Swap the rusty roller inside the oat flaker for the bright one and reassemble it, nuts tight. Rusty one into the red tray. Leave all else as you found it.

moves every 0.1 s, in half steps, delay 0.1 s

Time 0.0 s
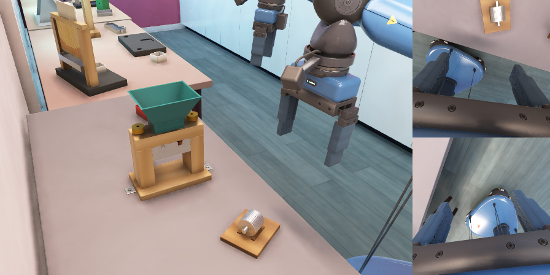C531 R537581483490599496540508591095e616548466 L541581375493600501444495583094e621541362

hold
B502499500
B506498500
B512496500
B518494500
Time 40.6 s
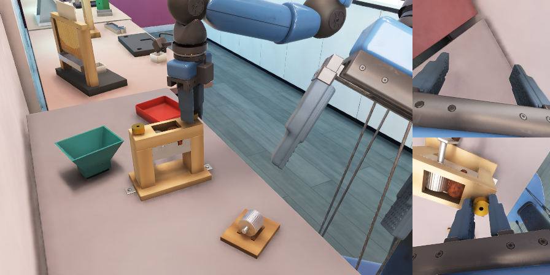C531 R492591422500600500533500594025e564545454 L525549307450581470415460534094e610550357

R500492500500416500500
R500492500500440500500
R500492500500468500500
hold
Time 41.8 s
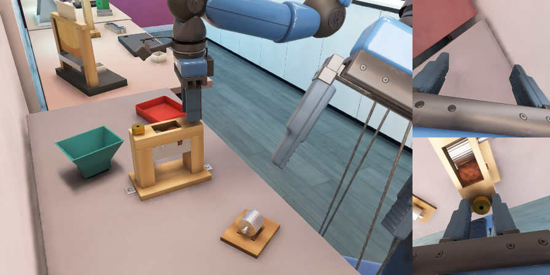C531 R492590421500600500476500597034e564545453 L525549307450581470415460534094e610550357

R503502501500534500500
R503502501500564500500
R501502502500588500500
R500500500500604500500
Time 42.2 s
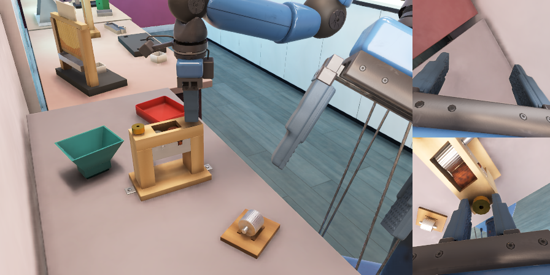C531 R492590422500600500519500598034e564545454 L525549307450581470415460534094e610550357

R500500500500610500500
R500500500500610500500
R500500500499610498500
R502500499499610498500
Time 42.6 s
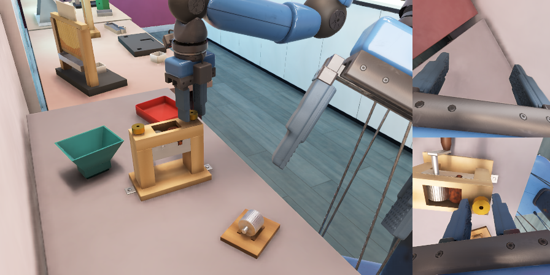C531 R492591421500600500586500552034e564545454 L525549307450581470415460534094e610550357

R500500500500610500500
R500500500500608500500
R500498500500610500500
R501500502500610500500
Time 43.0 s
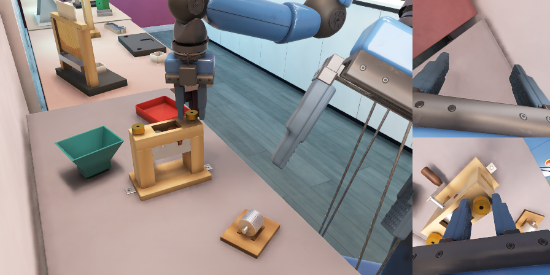C531 R492591421500600500596500471034e564545453 L525549307450581470415460534094e610550357

R500500500500610500500
R500500500500610500500
R500500500500610500500
R502500499500610500500
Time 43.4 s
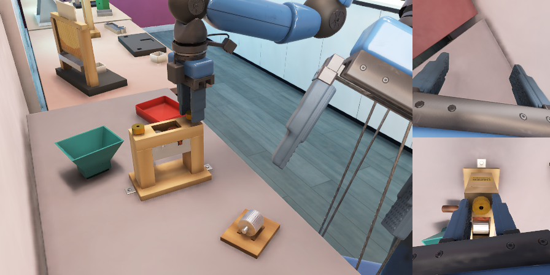C531 R492591422500600500542500409034e564545453 L525549307450581470415460534094e610550357

R502500499500610500500
R501498502500610500500
R501498502498610501500
R500500500498610501500
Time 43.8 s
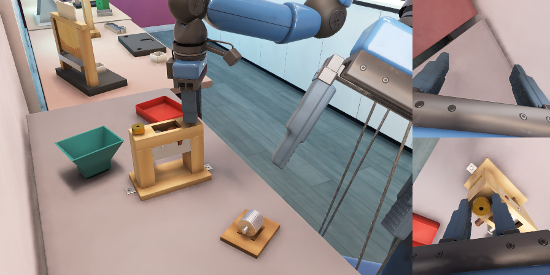C531 R492591422500600500461500408034e564545454 L525549306450581470415460534094e610550357

R500500500500610500500
R500500500500610500500
R500500500500608500500
R500500500500610500500
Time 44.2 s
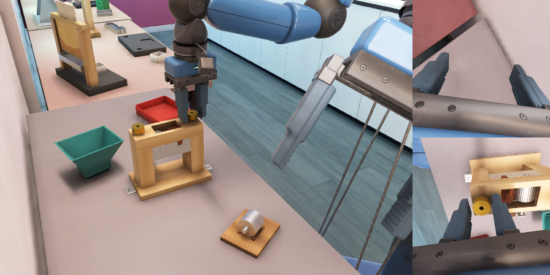C531 R492591422500600501406500467034e564545453 L525549307450581470415460534094e610550357

R500500500498610501500
R500500500498610501500
R500500500500610500500
R500500500500606500481
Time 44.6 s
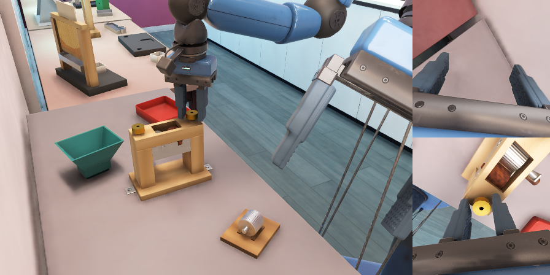C531 R492591421500600500412500548034e564545453 L525549307450581470415460534094e610550357

R500500500500584500500
R500500500500560500500
R500500500500532500500
R503500501500510500500
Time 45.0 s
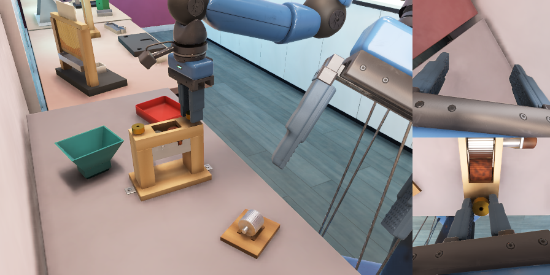C531 R492591421500600500444500583025e564545453 L525549307450581470415460534094e610550357

hold
R503500501500500500490
hold
R501500502500494500500
R500498500500466500500
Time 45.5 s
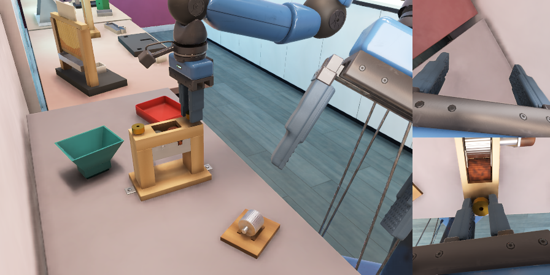C531 R492591421500600500444500583025e564545453 L525549306450581470415460534094e610550357

R500498500500434500500
R500498500500410500500
R501498502500396500500
R500498500500392500500
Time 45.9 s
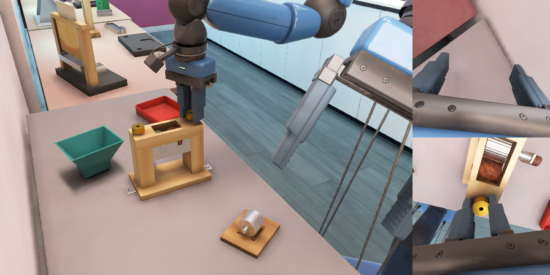C531 R492591422500600500410500543025e564545453 L525549307450581470415460534094e610550357

R500500500500392500500
R500498500500390500500
R503498501500390500500
R500498500500390500500
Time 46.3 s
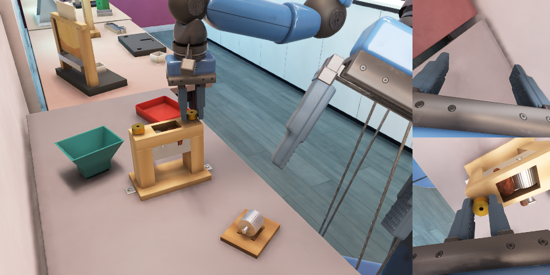C531 R492591421500600500408500462025e564545454 L525549307450581470415460534094e610550357

R500500500500390500500
R500498500500390500500
R500498500500390500500
R500498500500390500500
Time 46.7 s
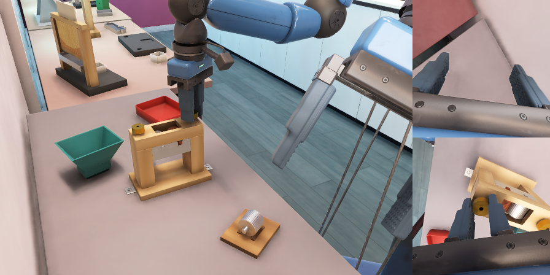C531 R492591421500600500467500406025e564545454 L525549307450581470415460534094e610550357

R500500500500390500500
R500498500501390502500
R500498500501390502500
R500498500500390500500
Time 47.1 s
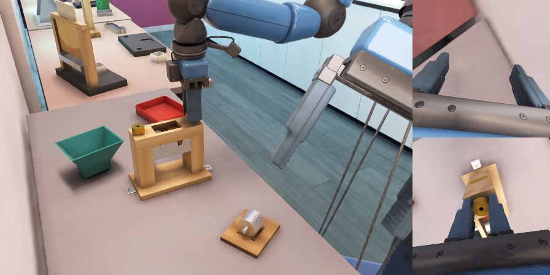C531 R492591421500600500548500412025e564545454 L525549307450581470415460534094e610550357

R500500500500390500500
R500500500500390500500
R500498500500390500500
R500498500500390500500
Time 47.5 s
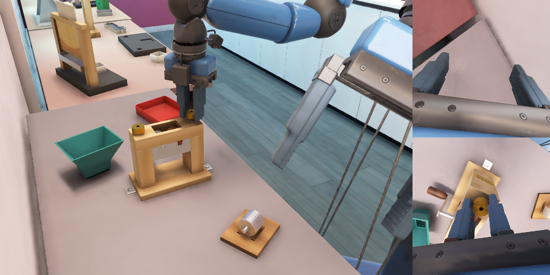C531 R492591421500600500597500477025e564545453 L525549307450581470415460534094e610550357

R500498500501390502500
R502498499501390502500
R502498499500390500500
R500500500500390500500
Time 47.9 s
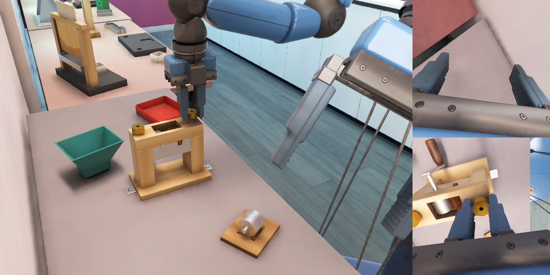C531 R492590421500600500582500557025e564545453 L525549307450581470415460534094e610550357

R500500500500390500500
R501498502500390500500
R501498502500394500500
R500498500500416500500
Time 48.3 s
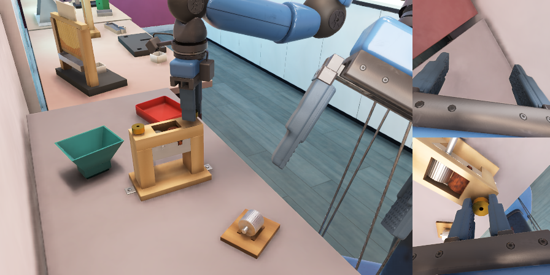C531 R492590422500600500514500599025e564545453 L525549306450581470415460534094e610550357

R502500499500440500500
R502500499500468500500
hold
R500498500
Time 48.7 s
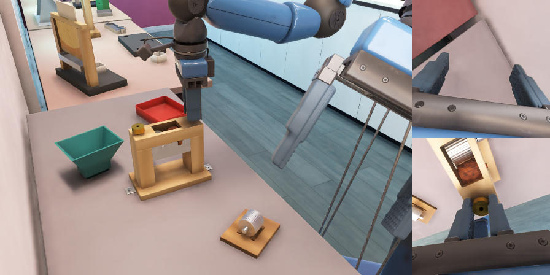C531 R492590421500600500476500597025e564545453 L525549307450581470415460534094e610550357

R500498500500500500500
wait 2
R500494500500506500500
R500486500500512500500
R501474502500522500500
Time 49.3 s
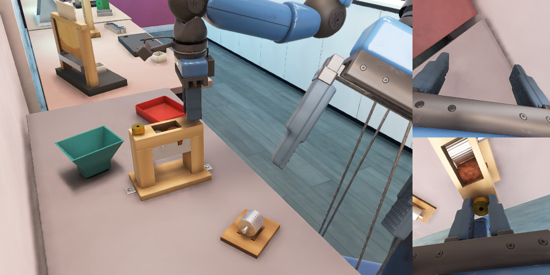C531 R492589421500600500479500598025e564545453 L525549307450581470415460534094e610550357

R500466504500530500500
R496468517500536500500
R493476533500538500500
R488490555500538500500
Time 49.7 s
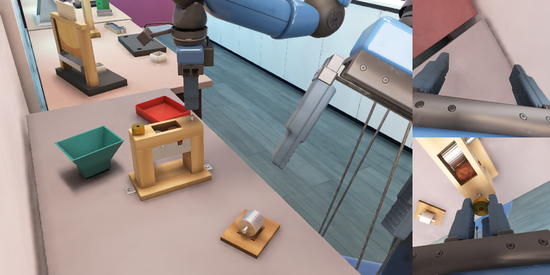C531 R491583424500600500502500600025e563545454 L525549306450581470415460534094e610550357

R484506567500538500500
R487528565500536500500
R489548554500536500500
R490564544502538499500
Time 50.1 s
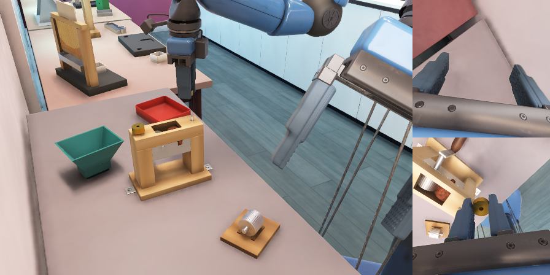C531 R488586438500600500530500595025e564546458 L525549307450581470415460535094e610550357

R491574539502538499500
R492578536501538502500
R492578536501538502500
R494576532501536502500
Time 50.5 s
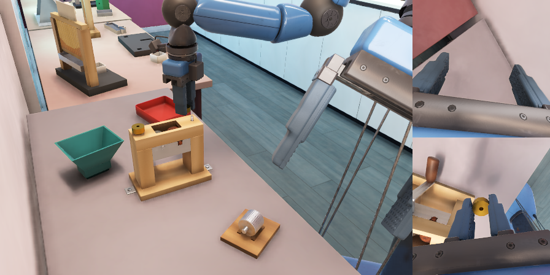C531 R486603446501600500557500582025e565546461 L525549306450581470415460534094e610550357

R494574528498536501500
R496570517498538501500
R498562508501538502500
R499548503501536502500
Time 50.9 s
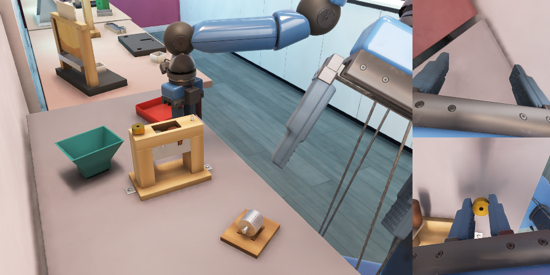C531 R485619451501600499578500562025e563546462 L525549307450581470415460535094e610550357

R499532498500534500500
R499518498500528500500
R500510500500518500517
R503504501500508500500
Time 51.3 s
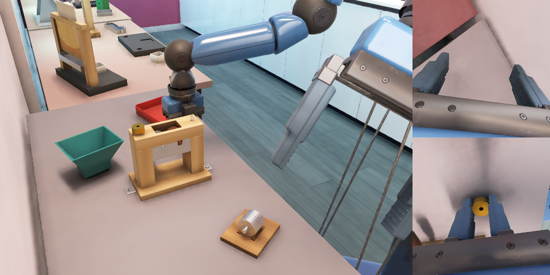C531 R485626451500600500590500543025e561545461 L525549306450581470415460534094e610550357

hold
hold
R500500500
hold
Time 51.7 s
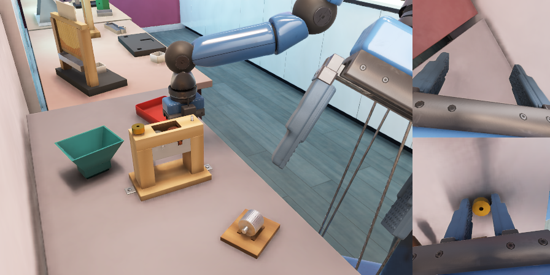C531 R485626451500600500591500541042e561545461 L525549307450581470415460534094e610550357

hold
hold
R500486500500506500500
R500468500500514500500
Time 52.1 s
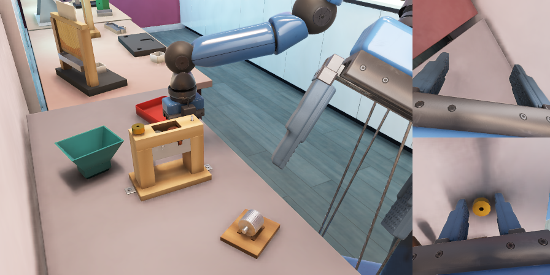C531 R485625451500600500592500539042e562545461 L525549307450581470415460534094e610550357

R498446494500524500500
R495428489500532500500
R489414476500534500500
R485408465500534500500
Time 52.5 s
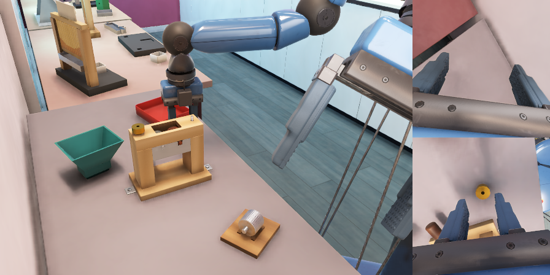C531 R484610449500600500598500518042e563546461 L525549307450581470415460534094e610550357

R479410456500534500500
R475416450499534498500
R472426442499534498500
R470438434500534500500
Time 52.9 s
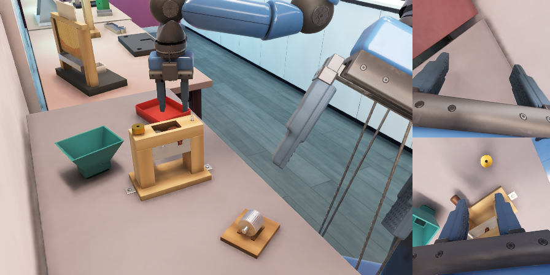C531 R479592438500600500600500492042e556543457 L525549307450581470415460534094e610550357

R466452424500536500500
R462464418500536500500
R460478414500534500500
R461488416500534500500
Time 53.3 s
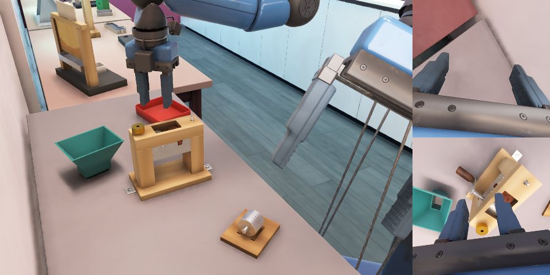C531 R471584420500600500594500466042e545536448 L525549307450581470415460534094e610550357

R469502432498534501500
R479516452498534501500
R489530476499534498500
R496534490498532501500
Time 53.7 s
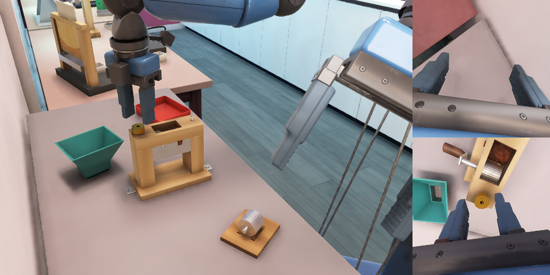C531 R465587409501600500582500442042e538530441 L525550306450581470415460534094e610550357

R500530500498526501500
R501520502500516500500
R500510500500508500500
hold
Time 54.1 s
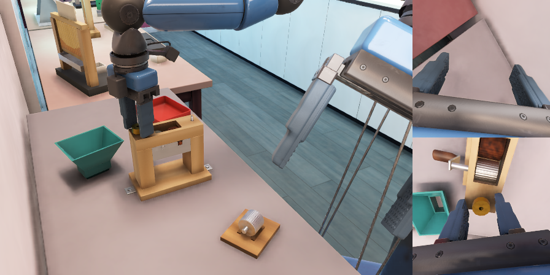C531 R465592408500600500573500432042e538530441 L525549307450581470415460534094e610550357

hold
hold
R499500503500528500500
R499500503500560500500
R500498500500584500500
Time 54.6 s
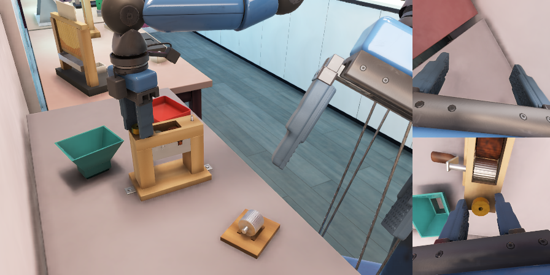C531 R465592409500600500556500417042e538530441 L525549307450581470415460534094e610550357

R500498500500602500500
R500500500500608500500
R500500500500610500500
R500498500500610500500
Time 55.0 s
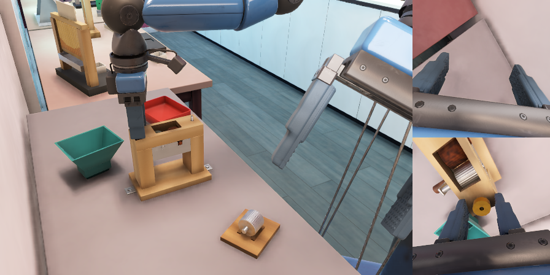C531 R465592409500600500490500400042e538530441 L525549306450581470415460534094e610550357

R500498500500610500500
R500500500500610500500
R500500500500610500500
R502500499500610500500
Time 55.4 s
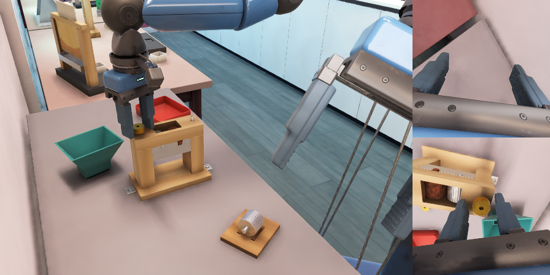C531 R465592409500600500419500441042e538530441 L525549307450581470415460534094e610550357

R502500499500610500500
R500500500500610500500
R500498500501610502500
R500498500501610502500
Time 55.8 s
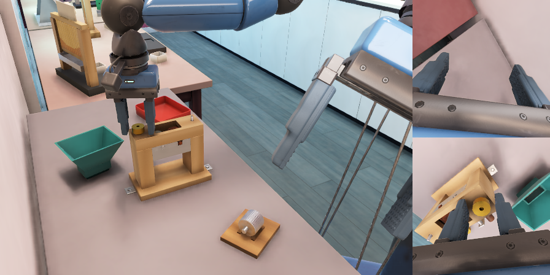C531 R465592408500600500402500520042e538530441 L525549307450581470415460534094e610550357

R501500502500606500473
R501500502500582500500
R500500500500554500500
R500500500500528500500
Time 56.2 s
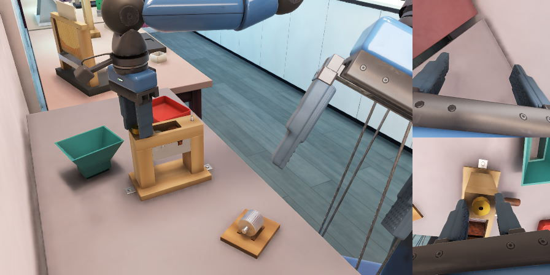C531 R465592409500600500437500578038e538530441 L525549307450581470415460534094e610550357

R500498500
hold
R500498500500500500490
R500498500500500500490
R500498500500494500500
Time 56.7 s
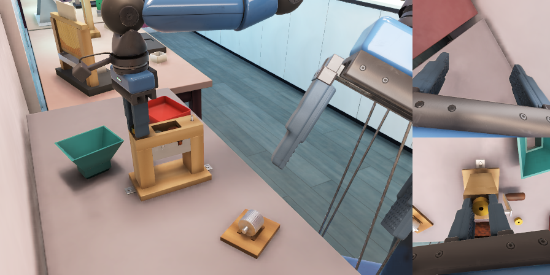C531 R465592409500600500444500583025e538530441 L525549307450581470415460534094e610550357

R500498500500466500500
R500498500500434500500
R500498500500410500500
R500498500500398500500
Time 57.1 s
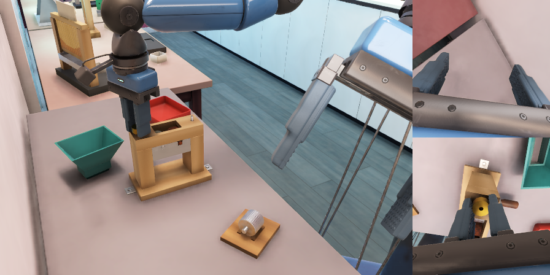C531 R465592409500600500414500551025e538530441 L525549307450581470415460534094e610550357

R500498500500392500500
R500498500500390500500
R500498500500390500500
R500498500500390500500
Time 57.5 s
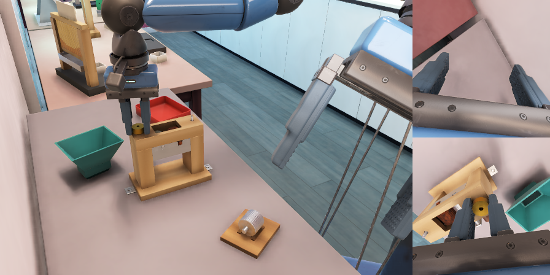C531 R465592409500600500404500471025e538530441 L525549307450581470415460534094e610550357

R500498500500390500500
R500498500500390500500
R500498500500390500500
R500498500500390500500
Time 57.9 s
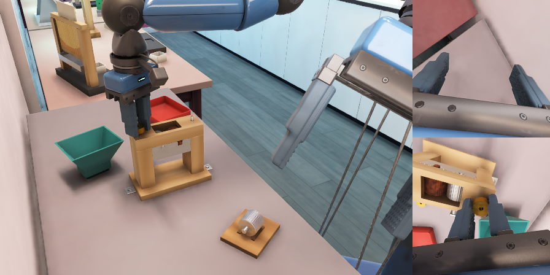C531 R465592408500600500458500409025e538530441 L525549307450581470415460534094e610550357

R500498500500390500500
R500498500500390500500
R500498500500390500500
R500498500500390500500
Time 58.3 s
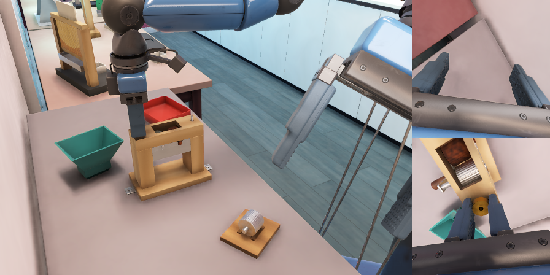C531 R465592408500600500539500408025e538530442 L525549307450581470415460534094e610550357

R500498500500390500500
R500498500500390500500
R500498500500390500500
R500498500500390500500
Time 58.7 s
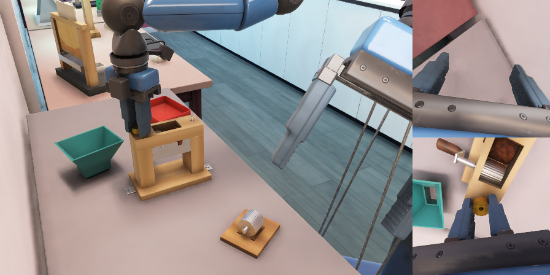C531 R465592408500600499594500467025e538530442 L525549307450581470415460534094e610550357

R500498500500390500500
R500498500500390500500
R500498500501390502500
R500498500500390500500
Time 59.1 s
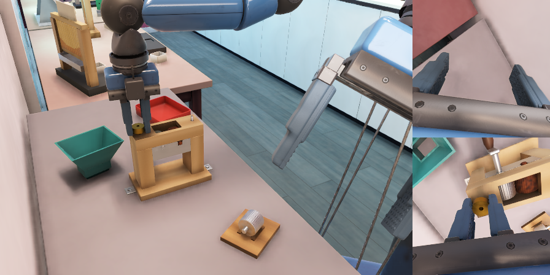C531 R465592408500600500588500548025e538530441 L525549307450581470415460534094e610550357

R500498500500390500500
R500498500500390500500
R500498500500390500500
R500498500500394500510
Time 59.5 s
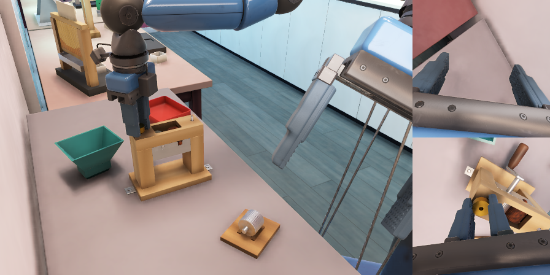C531 R465592408500600500523500597025e538529441 L525549307450581470415460534094e610550357

R500498500500414500509
R500498500500438500500
R500498500500468500500
R500498500500490500500
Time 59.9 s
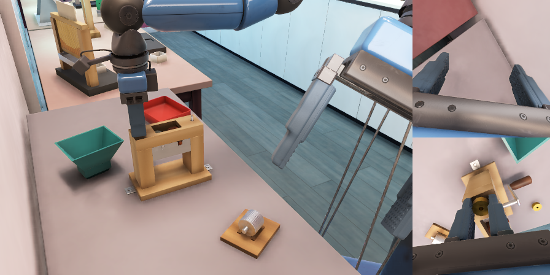C531 R465592408500600500475500597034e538529441 L525549307450581470415460534094e610550357

hold
hold
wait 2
R501500502500534500500
R501500502500570500500
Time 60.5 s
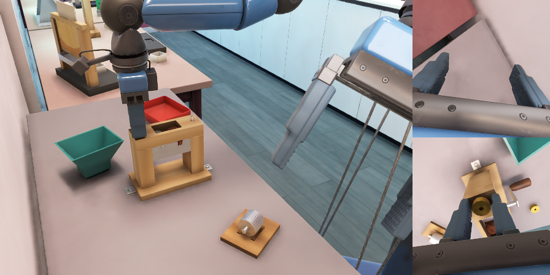C531 R465592409500600500485500599034e538529441 L525549307450581470415460534094e610550357

R500500500500590500500
R500500500500602500500
R500498500500608500500
R502498499500610500500
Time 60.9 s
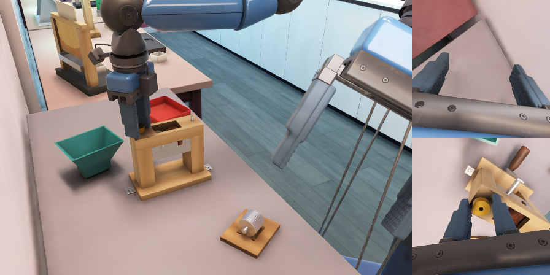C531 R465592409500600500556500583034e538529441 L525549307450581470415460534094e610550357

R502500499500610500500
R500500500500610500500
R500500500500610500500
R500498500500610500500
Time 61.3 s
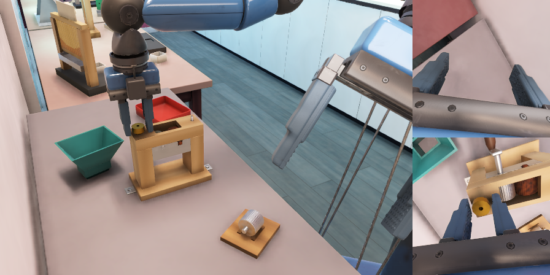C531 R465592408500600500599500514034e538530442 L525549307450581470415460534094e610550357

R500498500500610500500
R500500500500610500500
R500500500500610500500
R500500500500610500500
